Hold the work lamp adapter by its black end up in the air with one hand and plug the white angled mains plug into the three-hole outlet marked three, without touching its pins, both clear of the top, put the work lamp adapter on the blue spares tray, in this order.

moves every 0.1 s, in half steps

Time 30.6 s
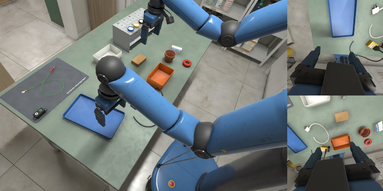C554 R523630431500600500562500578094e593590397 L488642331500600500562500578094e556609297

hold
B502500501
B506499505
B512497510
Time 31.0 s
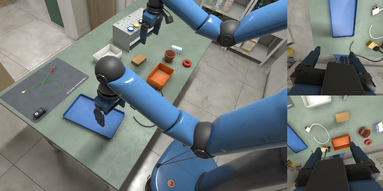C554 R521629430500600500561500579094e591590397 L487642330500600500561500579094e555609298

B518496514
B523495518
B527495521
B529494523
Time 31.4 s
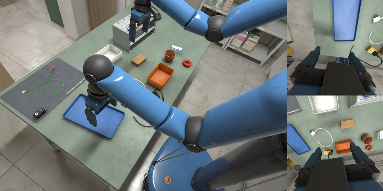C554 R507630433500600500556500583094e581590403 L479642331500600500557500582094e550609301

B530494524
R501498498 B530494524
B528495523
B525495520
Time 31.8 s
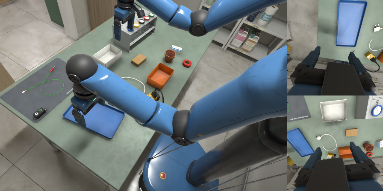C554 R490630433500600500550500586094e565590409 L469642330500600500550500586094e542609306

B521496517
L503498499 B517497513
B511498509
B505498504
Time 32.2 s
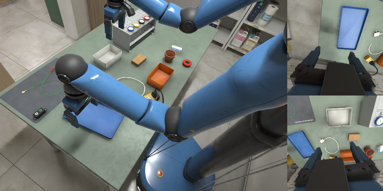C554 R481630434500600500547500588094e556590412 L464642329500600500547500588094e537609308

hold
hold
hold
hold
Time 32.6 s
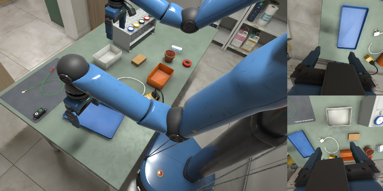C554 R482629433500600500547500588094e556590412 L465642329500600500547500588094e537609308

hold
hold
R500506500e500506500 L500506500e500506500
R503518499e500520500 L503518499e500520500
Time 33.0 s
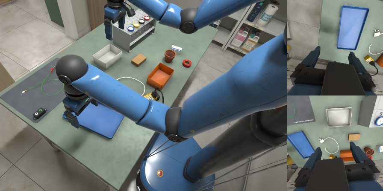C554 R481630434500600500547500588094e556591412 L464643329500600500547500588094e537609308

R503532499e500534500 L503534499e500534500
R500546500e500542500 L500546500e502540501
R500552500e503542499 L500550500e503542499
R500544500e502540501 L500544500e503540499
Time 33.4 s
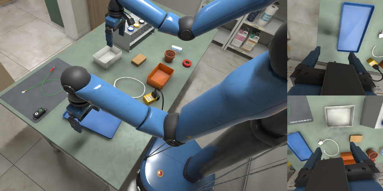C554 R482641433500600500547500588094e557599412 L465654329500600500547500588094e538617308

R500538500e500538500 L500540500e500538500
R500536500e500538500 L500534500e498538499
R500536500e500538500 L500534500e500540500
R500536500e500540500 L500536500e500540500
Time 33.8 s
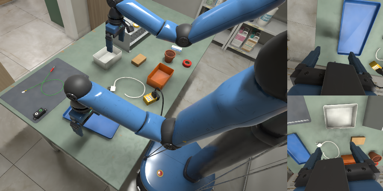C554 R482650434500600500547500588094e556608412 L464662329500600500547500588094e538626308

R500532500e500540500 L500534500e497540501
R500520500e497532501 L500520500e497532501
R500506500
hold
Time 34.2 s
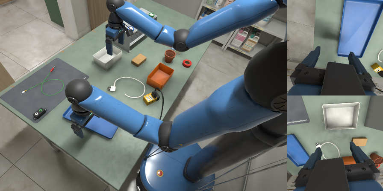C554 R481653434500600500547500588094e556614412 L464666329500600500547500588094e537633308

hold
hold
hold
R505504498499496502460 L502506512500504500460
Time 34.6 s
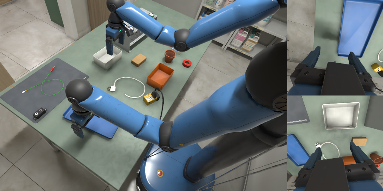C554 R482653433500600500547500588094e556614412 L465666329500600500548500588094e537632308

R514508493501492503500 L504510526501512498460
R526514490502486505500 L506514546502520496460
R536520483503480508500 L507516564502526496500
R544524480502476510500 L511522576502532496460
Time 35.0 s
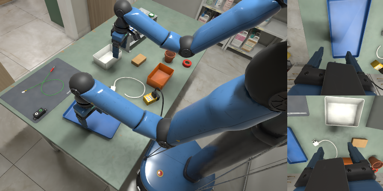C554 R488657430495600501535501594073e563620410 L466670341503600500562498579067e536632311

R552524476502474512500 L513524586502538496460
R557524474503472514500 L516524590502538496468
R558524473505470513500 L516522590501538498500
R560522471505470513500 L519522589501538498500
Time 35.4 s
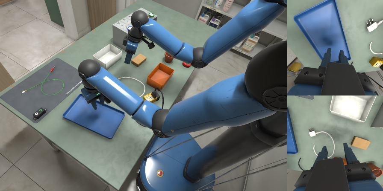C554 R500662425484599502513500599054e581630405 L469675361505600499582496557028e533630318

R563520470503470512500 L519520587503536499500
R565518469503468512500 L522518586502536501500
R566516468504468515500 L525518585502536501500
R570514465504468515500 L525516583504534502500
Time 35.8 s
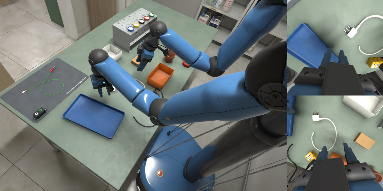C554 R513666419474597500492498600054e601635399 L473679378505600499594496535028e531626327

R572510464505468513500 L526514581503534503500
R574508464506468511500 L528512577503534503500
R572506464506468511500 L527512575503532503500
R567504466506472511500 L524510567502528505500
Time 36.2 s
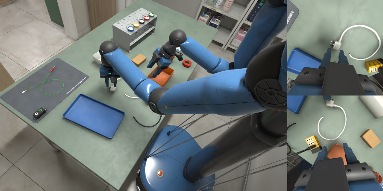C554 R530667411465594497468491594054e624636393 L479682396503600499600497509028e531623337

R558502471504476511500 L522508555502524505500
R543500477503482508500 L516504539503518503500
R526500485503488503500 L509502524502512501500
R512500492 L504502511
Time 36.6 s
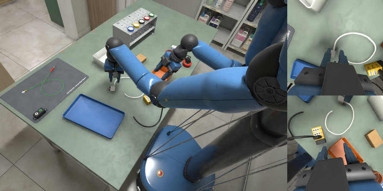C554 R540668405460592494455486588054e638633390 L483684405500600500600500494028e531620342

hold
hold
hold
L499508502
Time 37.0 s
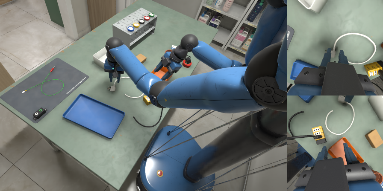C554 R540668405460592494455486588054e639633390 L483684405500600500600500494028e531620342

L497520501
L497528501
L497534501
L497532501
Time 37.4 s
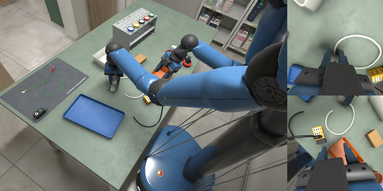C554 R540668405461592494455486588054e639633390 L483691406500600500600500494028e531619343

L498526499
L500518500
L500512500
hold
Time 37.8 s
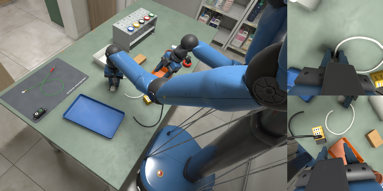C554 R540668405460592494455486588054e639633390 L482695406500600500600500494028e530618344

hold
L501500498500500500472
hold
hold
hold
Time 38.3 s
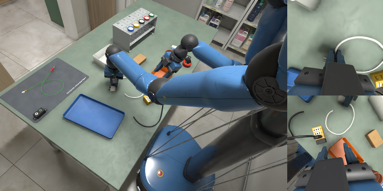C554 R540668405461592494455486588054e639633390 L482695406500600500600500494012e530619344

hold
hold
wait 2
L500490500
L500478500
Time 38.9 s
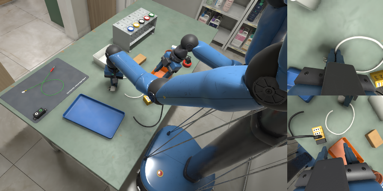C554 R540668405461592494455486588054e639633390 L482694406500600500600500494009e530619344

R506500496498500499500 L492464499506496496500
R514502493496500498500 L485452496513490490500
R521504487495498496500 L481444489521484481500
R525504482495498496500 L480442485529478473500
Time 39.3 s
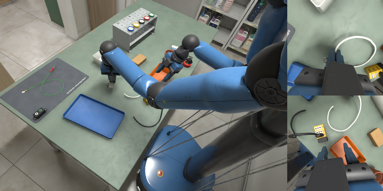C554 R543668404462592492454489588054e640632389 L480684405507599510600492501009e528620339

R524504480495498496500 L491444481536474467500
R521506481495496496500 L504446480540474463500
R516506483495496496500 L521450476543476462500
R511506485495496496500 L534448476543478462500
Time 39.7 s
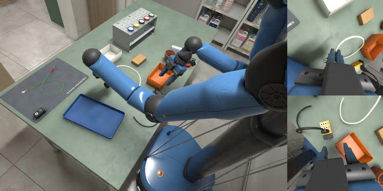C554 R547669400465593488452494588054e644631389 L480672400527587542592464514009e528625327

R506506487496496498500 L546446474541480461500
R500506489498496499500 L551440472542480459500
R498506488498496499500 L555434469543480460500
R497506488496496500500 L554426466544482458500
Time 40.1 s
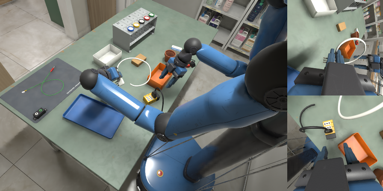C554 R548671397467593485449496586054e644631389 L491658394540558571575435511009e538632314

R497506488496496500500 L551418463542482457500
R494508489 L544414458542482457500
R494510489496498498500 L535414459542484459500
R496508489 L524420460537486464500
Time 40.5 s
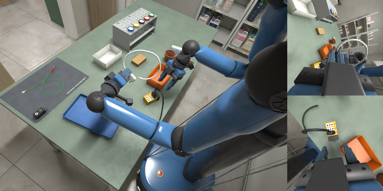C554 R547673394468593481447499585054e643631390 L500640385541520589551414496009e551635305

R497506492497498501500 L513442469529488473500
R498504495497498501500 L509464480519492482500
L504482491
L501494498503500497500
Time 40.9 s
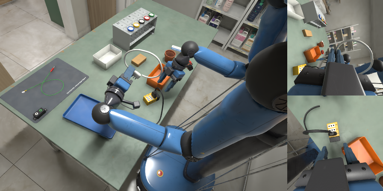C554 R546674393468592479446500584054e643631390 L503630379536501593539409485009e558636302

hold
hold
hold
R500500500
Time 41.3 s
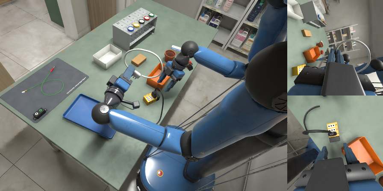C554 R546674393468592479446500584054e643631390 L502630379537500593539409484009e557636302

hold
hold
R496510498
R493524495499500502500
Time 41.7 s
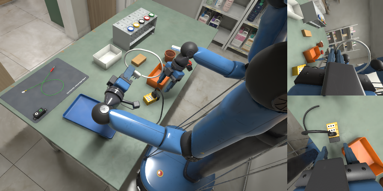C554 R545676393467592479446500584054e643631391 L502630379537500593539409484009e557636302

R489538491498502504500
R485548489498502504500
R485544489498502504500
R486536492
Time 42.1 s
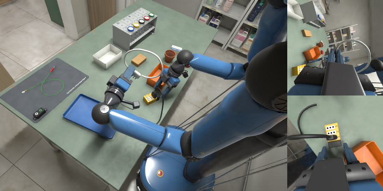C554 R542685390465591479448500585054e642632392 L502630380537500593539409485009e557636302

R490530493
R490526493
R492518494
R497512497
